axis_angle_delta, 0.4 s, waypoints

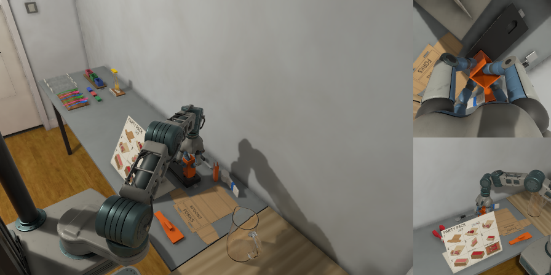R 573 169 118, 0 8 -100, 100 -3 0, 37, tips 0 -28 156, 14 0 151, 0 28 156, -22 0 155. Base. Camera -14 -651 1012, 51 62 -60, 79 -62 4

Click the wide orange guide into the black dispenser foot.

position: 0.1 -0.1 -0.7; rotation: 0.02 -0.02 1.00 1.2; gripper: 2.2; thumb: 0.0 1.0 -0.4; index: -0.1 0.0 -0.1; middle: 0.3 -1.4 -0.6; ring: 0.9 -0.2 -0.4
base: 0.0 0.0 0.0
